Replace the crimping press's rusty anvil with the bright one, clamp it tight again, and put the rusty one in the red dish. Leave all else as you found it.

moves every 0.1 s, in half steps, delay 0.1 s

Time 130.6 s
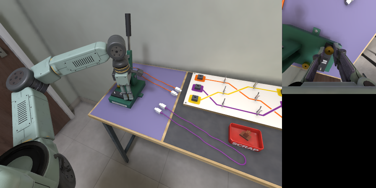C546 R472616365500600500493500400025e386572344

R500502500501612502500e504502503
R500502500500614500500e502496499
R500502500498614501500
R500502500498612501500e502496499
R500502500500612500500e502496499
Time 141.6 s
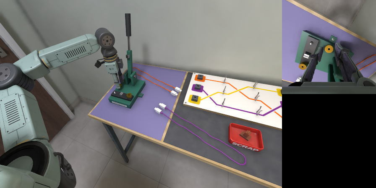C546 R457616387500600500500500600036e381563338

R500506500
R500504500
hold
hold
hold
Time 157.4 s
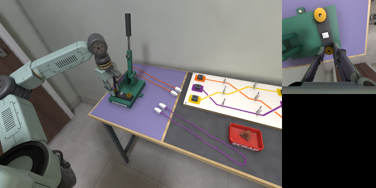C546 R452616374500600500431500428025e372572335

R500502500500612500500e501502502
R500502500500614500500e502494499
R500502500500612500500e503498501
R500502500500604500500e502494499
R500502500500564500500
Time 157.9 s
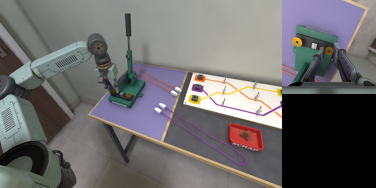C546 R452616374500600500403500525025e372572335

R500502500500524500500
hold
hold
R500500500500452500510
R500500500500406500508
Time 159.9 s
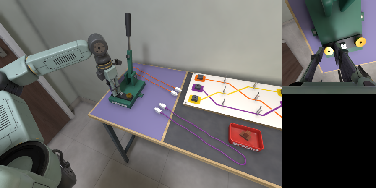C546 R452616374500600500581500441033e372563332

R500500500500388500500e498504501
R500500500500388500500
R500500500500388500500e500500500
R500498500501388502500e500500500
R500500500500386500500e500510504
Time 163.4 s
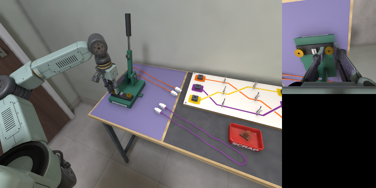C546 R452616374500600500414500551025e372572335

R500502500500454500510
R500502500500406500508
R500500500500390500500
R500498500500386500500
R500500500500386500500
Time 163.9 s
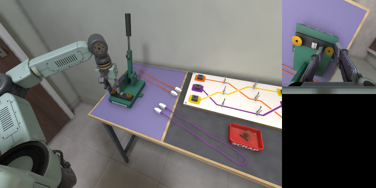C546 R452616374500600500400500500033e372567333

R500500500500388500500e502486495
R500500500500388500500e499498498
R500500500500388500500e498504501
R500498500500388500500e500500500
R500498500500390500500e498504501
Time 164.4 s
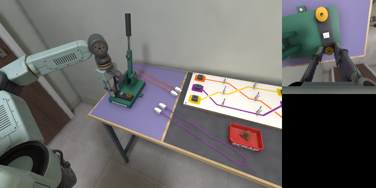C546 R452616374500600500451500413033e373563332

R500500500500388500500
R500502500500388500500e500500500
R500500500500386500500e500500500
R500500500500388500500e499508503
R500498500501388502500e500498500
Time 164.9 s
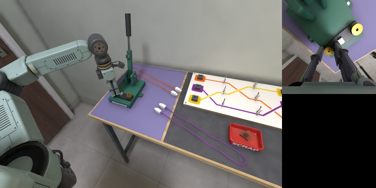C546 R452616374500600499550499414033e373562332

R500500500500388500500e499506503
R500500500500386500500e499498498
R500502500500386500500e499500498
R500500500500388500500e502496499
R500500500500390500500e501502502
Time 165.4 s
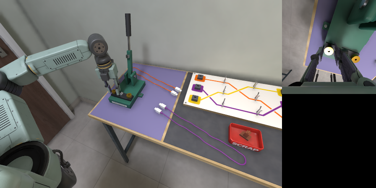C546 R452616374500600500600500501033e372563332

R500500500500388500500e500500500
R500500500500388500500e501504502
R500500500500388500500e500500500
R500500500500404500467
R500500500500480500500
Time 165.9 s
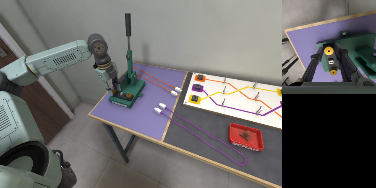C546 R452616374500600500550500587033e372563332

R500498500500564500500e498528513
R500500500500606500500
R501500502500614500500
R501500502500614500500
R501500502500614500500
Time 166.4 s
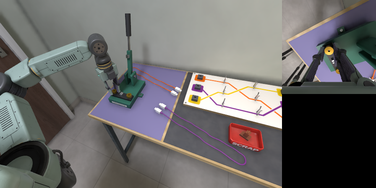C546 R452616374500600500583500556025e372568334

R501500502500612500500e499508503
R501500502500614500500
R501500502500614500500e500500500
R501500502500610500500e499496498
R501500502499612498500e500502500
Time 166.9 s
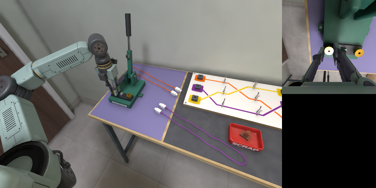C546 R452616374500600500590500456025e372572335

R501500502499612498500e499498498
R501500502499614498500
R503502501500614500500e498492497
R503502501499614498500
R503502501499614498500e498506501
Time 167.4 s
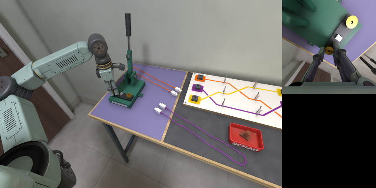C546 R452616374500600500507500400025e372572335

R500502500500610500500e501492497
R502502499500612500500
R502502499500614500500e499496498
R502502499500612500500e502494499
R500502500500610500500e502496499
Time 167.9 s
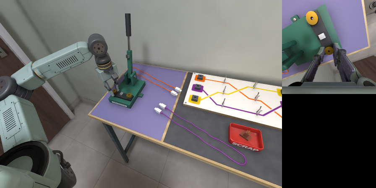C546 R452616374500600500417500445025e372572335

R500502500500614500500e500500500
R500502500500614500500
R500502500500604500500e499498498
R500502500500566500500e501482493
hold
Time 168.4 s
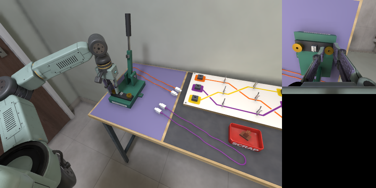C546 R452616374500600500409500541025e372572335

R500502500500504500500
hold
R500502500500492500510
R500502500500452500508
R500500500500410500500
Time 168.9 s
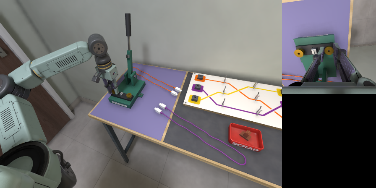C546 R452616374500600500413500550025e372570334

R500498500500390500500
R500500500500388500500
R500500500500388500500e501482493
R500498500500388500500e501492497
R500500500500386500500e499506503
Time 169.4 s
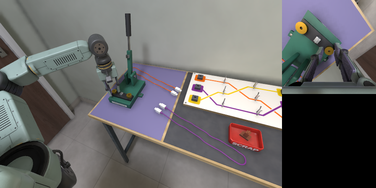C546 R452616374500600500405500470033e372563332

R500500500500388500500
R500500500500386500500e499498498
R500498500500386500500e500500500
R501500502500386500500e498504501
R500500500500386500500e500500500
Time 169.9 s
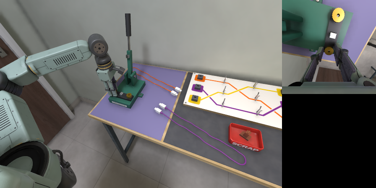C546 R452616374500600500479500402033e373563332

R500500500500388500500e498504501
R500500500500386500500e499498498
R500500500500388500500e498504501
R500500500500404500467e499508503
R500500500500480500500
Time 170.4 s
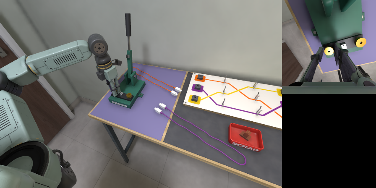C546 R452616374500600500581500441033e372563332

R500500500500564500500
R500500500500606500500
R500500500500612500500
R500500500500612500500
R500500500500614500500e499508503
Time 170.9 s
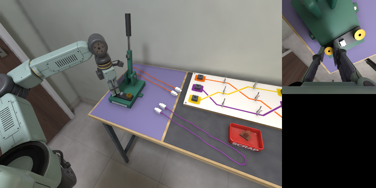C546 R452616374500600500556500417025e372570334

R500500500500612500500
R500500500500614500500e498492497
R500500500500612500500e499496498
R500500500500614500500e498506501
R500500500500616500500e500500500
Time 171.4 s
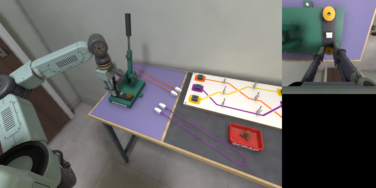C546 R452616374500600500457500410025e372571335

R500500500500614500500
R498500501500616500500e501492497
R499500503500614500500
R500500500500614500500e499510503
R500500500500610500500e502494499
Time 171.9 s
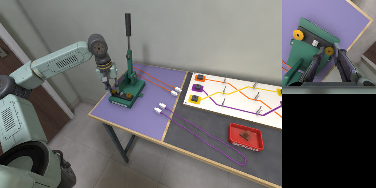C546 R452616374500600500400500501025e372572335

R500500500500568500500
hold
hold
R501500502500502500500
hold
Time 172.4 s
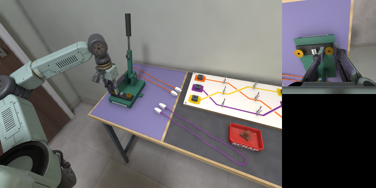C546 R452616374500600500414500551025e372572335

hold
R501500502500546500500
R501500502500584500500
R500500500500564500500
R500500500502524499500
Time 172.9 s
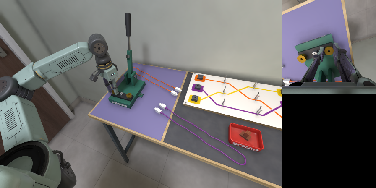C546 R452616374500600499427500569025e372575336

hold
hold
R501500502500502500511
hold
hold
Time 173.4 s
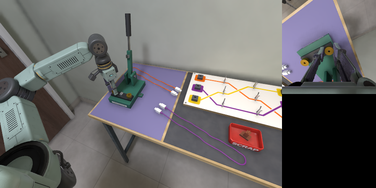C546 R452616374500600500441500581026e372576336

hold
R500490500
R500470500
R498450497503500494500
R493442492509502483500e473484472
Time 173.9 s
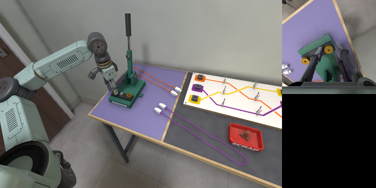C546 R452615374500600500441500581036e373574337

R484444484514500476524e453498457
R473446472515500473500
R466448464515500473500
R465452462513500474500
R469460469511500478500
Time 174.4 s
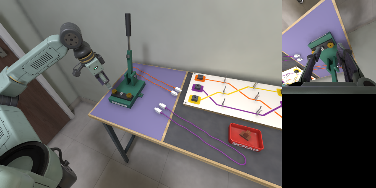C546 R447598369520597512442502581051e360576325

R476470477509500483500
R488484486504500491500
R494494494
hold
hold
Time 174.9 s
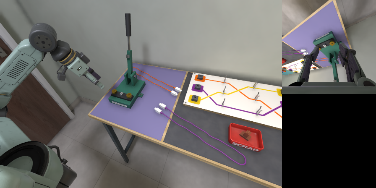C546 R442592363532593519442504582060e353581316

hold
hold
hold
hold
hold
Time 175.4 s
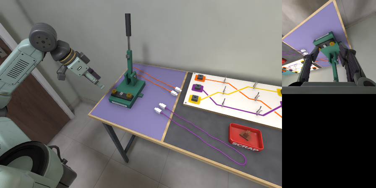C546 R441592363532593518442504582060e353581316

hold
hold
hold
hold
hold
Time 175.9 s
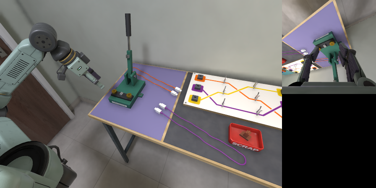C546 R441592363532593518442504582060e353581316

done
